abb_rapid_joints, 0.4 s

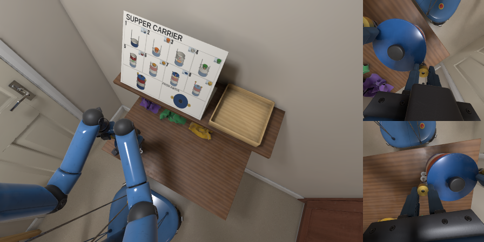R joints -45 19 83 0 -102 43, 410 115 178, -1 0 -100, -4 100 0, 23. L joints 6 -6 114 0 -107 -147, 389 248 177, 0 0 -100, -63 77 0, 21. Torso joints 842. Base. Camera 293 -184 1037, 36 17 -92, 47 -88 2
T_ROB_R: MoveAbsJ [-45.1,18.6,83.0,0.1,-102.1,42.6], vmax, fine, tool0;
T_ROB_R: g_MoveTo 22.8;
T_ROB_L: MoveAbsJ [5.9,-6.3,113.7,-0.1,-107.5,-146.7], vmax, fine, tool0;
T_ROB_L: g_MoveTo 21.5;
Set_torso [841.6];
Set_base [0.0,0.0,0.0];

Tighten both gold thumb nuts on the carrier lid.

T_ROB_R: MoveAbsJ [-45.1,18.6,83.0,0.1,-101.9,42.7], vmax, fine, tool0;
T_ROB_R: g_MoveTo 0.0;
T_ROB_L: MoveAbsJ [6.1,-6.4,113.8,-0.1,-107.4,-147.0], vmax, fine, tool0;
T_ROB_L: g_MoveTo 34.4;
Set_base [0.0,0.2,0.0];
